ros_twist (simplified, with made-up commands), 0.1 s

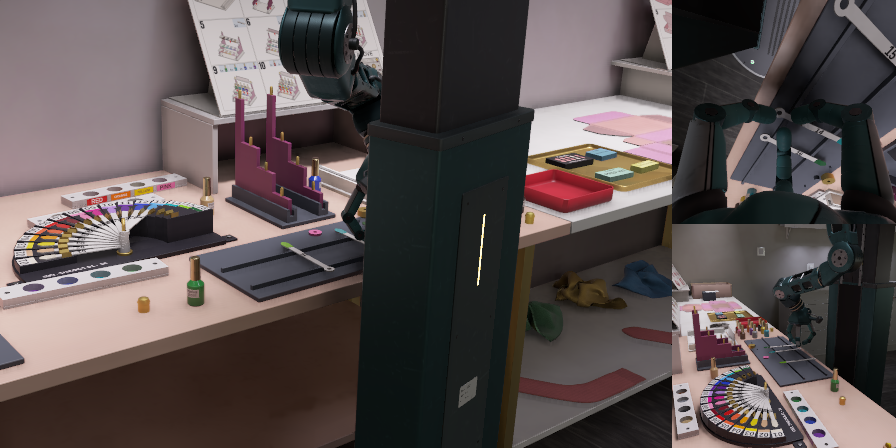R 69 -124 35, 1 1 -100, 97 -23 1, 20, tips 0 -19 137, 16 9 136, -16 9 136. Base. Camera -746 1039 564, 58 -74 -33, -78 -63 4

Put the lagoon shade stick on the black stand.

twist: {linear: {x: -0.002, y: -0.010, z: 0.009}, angular: {x: 0.00, y: 0.00, z: 0.00}}
gripper: {position: 0.020}
thumb: {thumb_x: 0.000, thumb_y: 0.000, thumb_z: 0.000}
index: {index_x: 0.000, index_y: 0.000, index_z: 0.000}
middle: {middle_x: 0.000, middle_y: 0.000, middle_z: 0.000}
cmd_vel: {linear: {x: 0.000, y: 0.000}, angular: {z: 0.00}}
